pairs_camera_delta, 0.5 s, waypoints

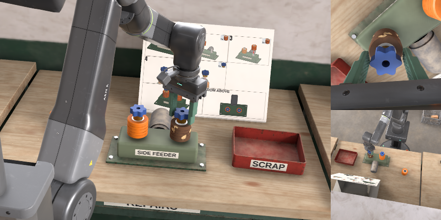R 45 15 1306, -6 85 52, -79 -37 50, 52. Base. Camera 833, 6 -85 -52

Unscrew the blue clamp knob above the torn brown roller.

position x=+0 y=+0 z=+0 rotation rx=-4.1 ry=+55.9 rz=+34.1 | base forward=+0 left=+1 turn_left=+0.0
